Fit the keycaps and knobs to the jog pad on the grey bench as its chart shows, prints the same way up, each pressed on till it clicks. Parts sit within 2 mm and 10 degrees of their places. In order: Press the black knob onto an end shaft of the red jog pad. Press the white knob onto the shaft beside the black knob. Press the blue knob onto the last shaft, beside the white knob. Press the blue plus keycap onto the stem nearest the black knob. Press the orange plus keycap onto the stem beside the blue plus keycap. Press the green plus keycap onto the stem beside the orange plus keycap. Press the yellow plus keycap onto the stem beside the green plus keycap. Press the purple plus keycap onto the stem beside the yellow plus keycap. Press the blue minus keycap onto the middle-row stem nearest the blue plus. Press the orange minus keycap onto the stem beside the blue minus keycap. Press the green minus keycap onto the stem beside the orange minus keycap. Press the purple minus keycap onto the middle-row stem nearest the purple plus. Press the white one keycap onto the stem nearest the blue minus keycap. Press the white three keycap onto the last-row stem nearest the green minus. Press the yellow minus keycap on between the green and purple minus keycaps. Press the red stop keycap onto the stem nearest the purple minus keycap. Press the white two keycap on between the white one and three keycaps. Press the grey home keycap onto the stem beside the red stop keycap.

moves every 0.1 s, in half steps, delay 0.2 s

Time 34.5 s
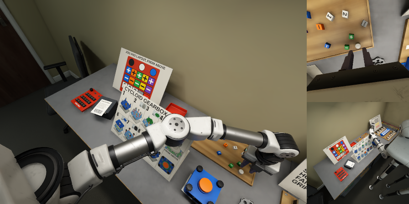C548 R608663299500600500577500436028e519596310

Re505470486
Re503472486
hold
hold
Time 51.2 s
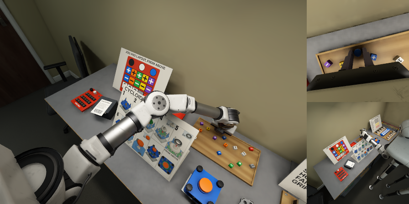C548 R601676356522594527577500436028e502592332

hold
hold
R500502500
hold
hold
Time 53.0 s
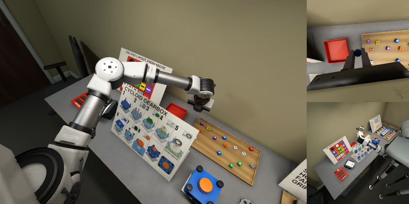C548 R558642372517594530588499453020e455572352

R388464551500472500500e407492503
R387462553500472500500e409504503
R389462553498472500500e418506499
R393464556498470502500
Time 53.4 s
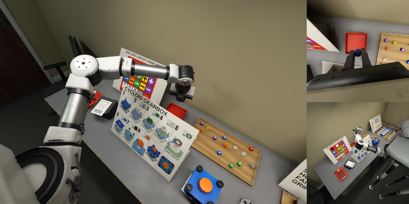C548 R534634382511594533596499471020e435572354

R395464558500468502500e433486485
R395466558500466500500e437510491
R395468558500466500500e441514491
R397474558500466502500
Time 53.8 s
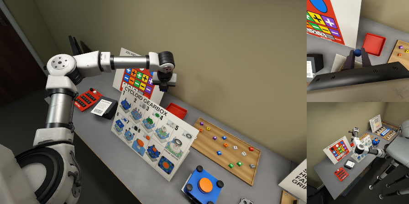C548 R512626394503594534600500493020e420572352

R397478556500464502500
R395486554500462500500
R394494552500462500500
R392504548500464502500
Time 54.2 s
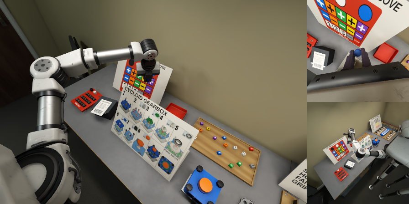C548 R490621406494594533598500519020e409572348

R390512541500464502500
R389522533500464500500
R387532529500466500500
R386542523500468500500
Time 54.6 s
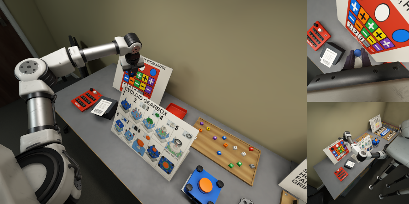C548 R467622416485594530590500544020e400572345

R388548517500470502500
R389554513500472502500
R391560511500474500500
R391568509500478500500
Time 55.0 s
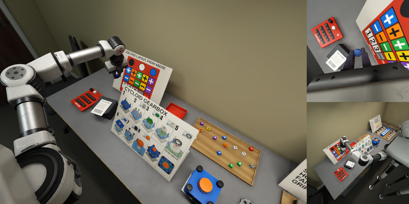C548 R443631420478594526577500564020e390577340

R395572508502482500500
R407576503502488500500
R422578502500492500500
R442576501
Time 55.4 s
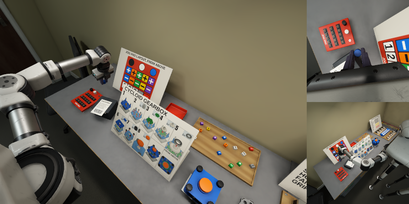C548 R420646422475594523566500575020e380584335

R460570501500498500500
R478556500
R492542499
R498528500
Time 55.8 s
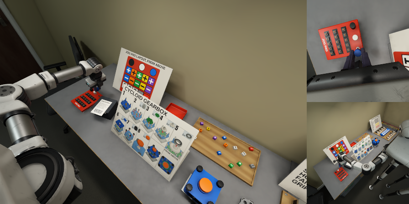C548 R409661423474594522564500577020e377591333

R502518500
hold
hold
R500500500
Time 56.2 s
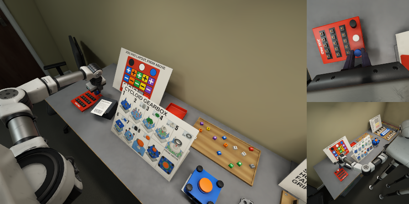C548 R409667423474594522564500576020e377594334

hold
hold
R500506500
R500512502500500502500
R502514502
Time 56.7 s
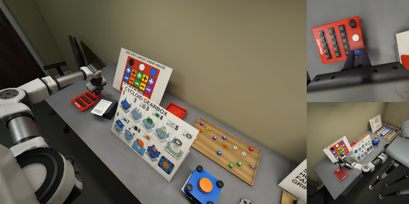C548 R409667423474594522564500576020e377594334

R502514500
R500516498
R500516500
R500516500
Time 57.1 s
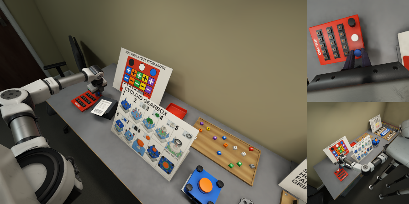C548 R409670423473594522564500576020e377595335

R500516500
R500518500
R500522500
R500524500
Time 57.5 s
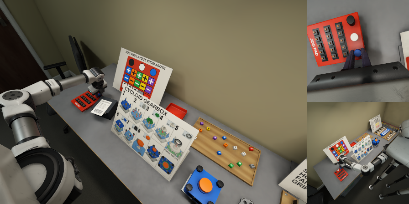C548 R409672423473594523564500576020e377597335

R500520500
R500508500
R500498500
R500494500
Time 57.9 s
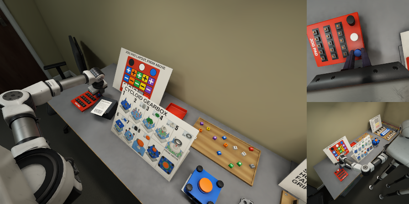C548 R409673423473594523564500576020e378597335

hold
hold
hold
hold
R500496500
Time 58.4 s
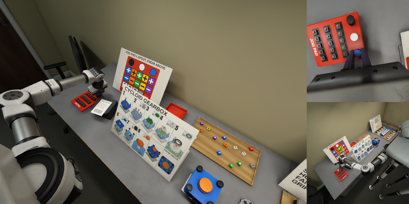C548 R409673423474594522564500576020e377596335

R500498500500500500510
R500498500500500500508
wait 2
R500496498
R500474498
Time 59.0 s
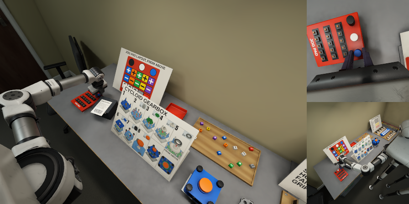C548 R409672423474594522564500576030e377596335

R502446502500502500497
R513418511500510500500
R524402520500520500500e510460503
R542402525500534500500e515462507
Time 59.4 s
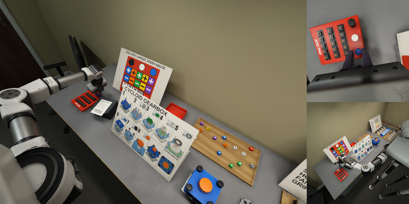C548 R409664423474594522565500576025e378591334

R552414526500544500500e515470507
R560426523500552500500
R567436515500556500500
R576444506500556500500
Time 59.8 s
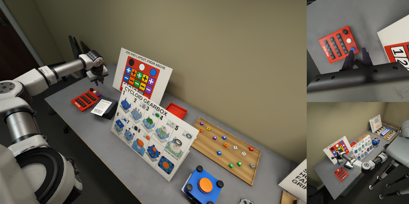C548 R419645428481594528583500556025e381584336

R583448497500554500500
R589452487500552500500
R594454481502550498500
R598460474500548498500
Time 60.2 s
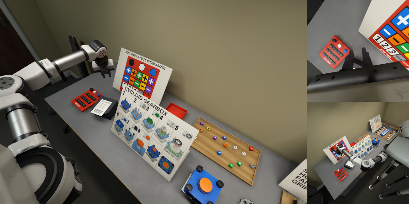C548 R435633429493594533598501518025e384580337

R599464466500546500500
R603470460500544500500
R604474458500542500500
R606480454500540500500
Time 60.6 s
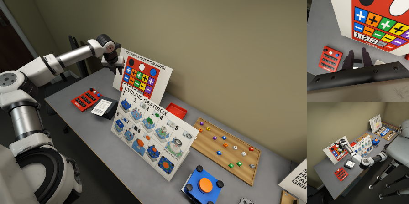C548 R456625423505594534599501484025e388578340

R608482450500538498500
R608486448500538498500
R608490448500536500500
R609496446500536500500
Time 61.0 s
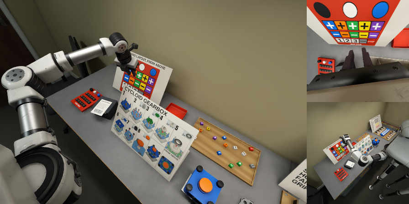C548 R478621412515594531590500456025e396577344

R609500444500536500500
R609504442498534500500
R611506443498532500500
R611512443500530500500
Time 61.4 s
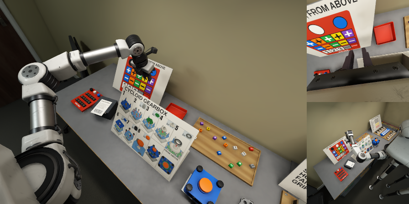C548 R501620401522594526575501434025e407577350

R611516441500528498500
R613518441500526498500
R613522441500522500500
R613526439500520500500
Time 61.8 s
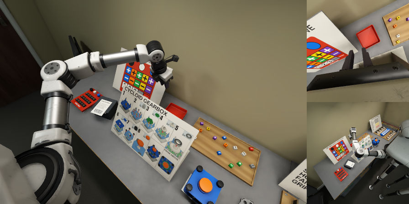C548 R525622388527594520559500419025e423578354

R615528439500518500500e596520510
R615530441500514498500
R615534441500512498500
R613536441500510500500
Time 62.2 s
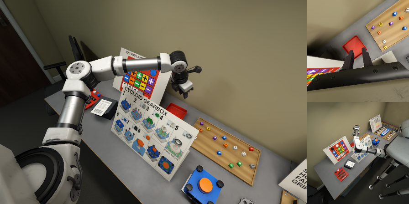C548 R549628375530594516547500412025e444581356

R613538439500506500500
R613540441
R613544441500502498500
R611546441
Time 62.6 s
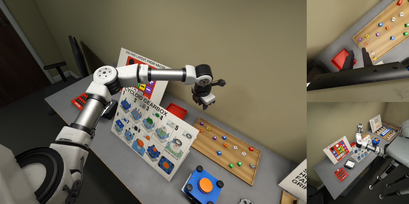C548 R573636362530594514541500409025e467585353

R607548444
R596546451
R579542460
R552538474
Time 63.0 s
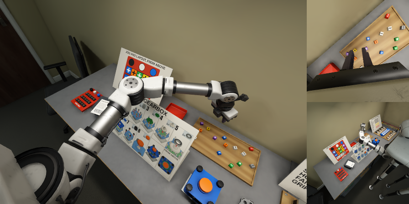C548 R596645350531594513540500409025e489591343

R527534488
R510524497500498500500
R502516500
hold
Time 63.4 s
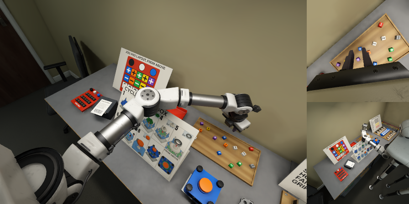C548 R606653345531594514541500409025e497595337

hold
R500500500
hold
hold
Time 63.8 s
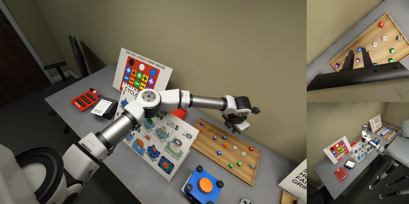C548 R606654345531594514541500409025e497596337

Re498482498
R500500500e505460492
Re505450488
R500498498500502500500e507452487
Re507456485
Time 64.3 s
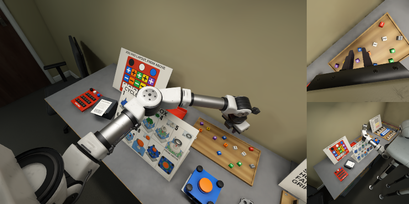C548 R606654345531594514541500409025e497589336

Re510456481
R500500500e510460479
Re507474485
hold
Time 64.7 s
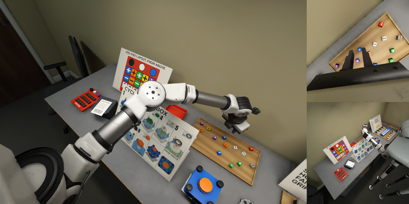C548 R606654345531594514541500409025e499580332

hold
hold
R500520500500498500500
R500542500
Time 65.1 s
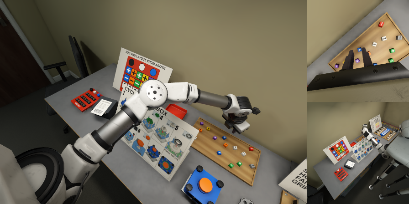C548 R606654345531594514541500409025e499579331

R500560500
R500564500
R500562498500498500500
R500556498
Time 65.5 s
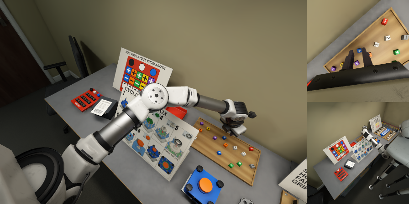C548 R606665345531594514541500409025e501585332

R500544500
R498532502
R500520500
R500514500
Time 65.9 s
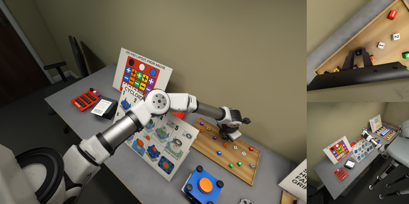C548 R606675345531594514542500409025e502590331

hold
R500502500
R500502500500500500485
hold
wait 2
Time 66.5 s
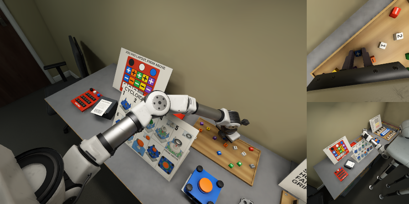C548 R606677345531594514542500409025e503591331

hold
hold
R500502500500500500492
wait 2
R500476500
R494448502
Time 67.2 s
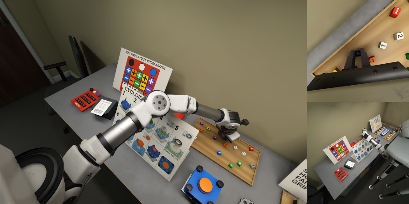C548 R606676345531594515542500409017e503591331

R471418516500498500500
R443406532500494500500
R420410546500490500500e414436549
R406422553498488500500e399454556
